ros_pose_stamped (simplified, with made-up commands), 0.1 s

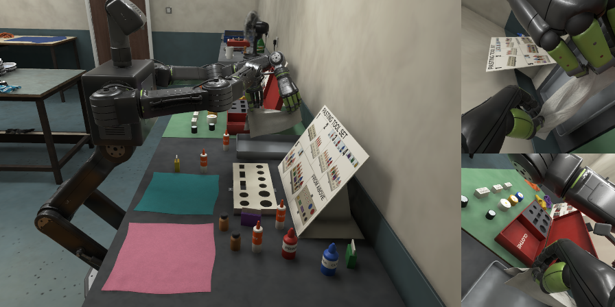R 490 241 171, 16 7 -98, -1 100 7, 0, tips 16 46 121, 21 60 125, 5 56 124, -12 53 121, -28 57 109. L 656 247 171, 35 7 -93, -3 100 7, 0, tips 16 -46 122, 21 -61 125, 4 -59 125, -12 -56 122, -28 -57 109. Base. Camera 389 -1123 620, 1 90 -44, 100 0 2
right_pose: {position: {x: 0.4896, y: 0.2407, z: 0.1709}, orientation: {x: -0.002, y: 0.996, z: 0.035, w: 0.080}}
right_gripper: {position: 0.0000}
right_thumb: {thumb_x: 0.0159, thumb_y: 0.0458, thumb_z: 0.1212}
right_index: {index_x: 0.0212, index_y: 0.0595, index_z: 0.1247}
right_middle: {middle_x: 0.0045, middle_y: 0.0562, middle_z: 0.1236}
right_ring: {ring_x: -0.0125, ring_y: 0.0531, ring_z: 0.1211}
right_little: {little_x: -0.0279, little_y: 0.0570, little_z: 0.1091}
left_pose: {position: {x: 0.6559, y: 0.2467, z: 0.1706}, orientation: {x: -0.008, y: 0.983, z: 0.036, w: 0.179}}
left_gripper: {position: 0.0000}
left_thumb: {thumb_x: 0.0160, thumb_y: -0.0461, thumb_z: 0.1216}
left_index: {index_x: 0.0205, index_y: -0.0606, index_z: 0.1251}
left_middle: {middle_x: 0.0040, middle_y: -0.0594, middle_z: 0.1250}
left_ring: {ring_x: -0.0123, ring_y: -0.0558, ring_z: 0.1219}
left_little: {little_x: -0.0279, little_y: -0.0574, little_z: 0.1091}
base: {forward: 0.0000, left: 0.0000, turn_left: 0.000}

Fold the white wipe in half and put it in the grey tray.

right_pose: {position: {x: 0.4897, y: 0.2408, z: 0.1683}, orientation: {x: -0.002, y: 0.996, z: 0.037, w: 0.079}}
right_thumb: {thumb_x: 0.0168, thumb_y: 0.0520, thumb_z: 0.1189}
right_index: {index_x: 0.0205, index_y: 0.0515, index_z: 0.1219}
right_middle: {middle_x: 0.0047, middle_y: 0.0551, middle_z: 0.1231}
right_ring: {ring_x: -0.0124, ring_y: 0.0529, ring_z: 0.1210}
right_little: {little_x: -0.0278, little_y: 0.0570, little_z: 0.1091}
left_pose: {position: {x: 0.6562, y: 0.2463, z: 0.1678}, orientation: {x: -0.008, y: 0.983, z: 0.036, w: 0.179}}
left_thumb: {thumb_x: 0.0163, thumb_y: -0.0537, thumb_z: 0.1184}
left_index: {index_x: 0.0205, index_y: -0.0527, index_z: 0.1227}
left_middle: {middle_x: 0.0042, middle_y: -0.0552, middle_z: 0.1232}
left_ring: {ring_x: -0.0124, ring_y: -0.0557, ring_z: 0.1219}
left_little: {little_x: -0.0278, little_y: -0.0578, little_z: 0.1091}
base: {forward: -0.0001, left: -0.0001, turn_left: 0.000}
